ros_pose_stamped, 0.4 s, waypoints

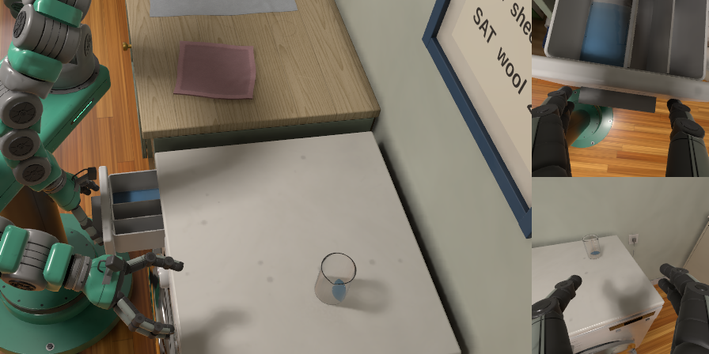R 646 -292 1010, 89 32 -34, 34 -94 1, 109, tips 0 -64 146, 12 62 147, -12 62 147. L 329 -87 786, 35 26 -90, 66 -75 4, 126, tips 0 76 146, 12 -74 147, -12 -74 147. Camera 919 -725 2031, -18 59 -79, 91 40 9
right_pose: {position: {x: 0.6463, y: -0.2917, z: 1.0103}, orientation: {x: -0.805, y: -0.144, z: -0.567, w: 0.096}}
right_gripper: {position: 0.1089}
right_thumb: {thumb_x: 0.0000, thumb_y: -0.0637, thumb_z: 0.1455}
right_index: {index_x: 0.0115, index_y: 0.0623, index_z: 0.1469}
right_middle: {middle_x: -0.0115, middle_y: 0.0622, middle_z: 0.1470}
left_pose: {position: {x: 0.3292, y: -0.0866, z: 0.7864}, orientation: {x: -0.911, y: -0.346, z: -0.217, w: 0.060}}
left_gripper: {position: 0.1261}
left_thumb: {thumb_x: 0.0000, thumb_y: 0.0757, thumb_z: 0.1456}
left_index: {index_x: 0.0115, index_y: -0.0738, index_z: 0.1466}
left_middle: {middle_x: -0.0115, middle_y: -0.0742, middle_z: 0.1467}

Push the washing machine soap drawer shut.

right_pose: {position: {x: 0.6403, y: -0.2971, z: 1.0125}, orientation: {x: -0.808, y: -0.139, z: -0.565, w: 0.095}}
right_thumb: {thumb_x: 0.0000, thumb_y: -0.0634, thumb_z: 0.1456}
right_index: {index_x: 0.0115, index_y: 0.0623, index_z: 0.1468}
right_middle: {middle_x: -0.0115, middle_y: 0.0622, middle_z: 0.1469}
left_pose: {position: {x: 0.3744, y: -0.0515, z: 0.7849}, orientation: {x: -0.911, y: -0.346, z: -0.216, w: 0.059}}
left_thumb: {thumb_x: 0.0000, thumb_y: 0.0753, thumb_z: 0.1458}
left_middle: {middle_x: -0.0115, middle_y: -0.0744, middle_z: 0.1466}
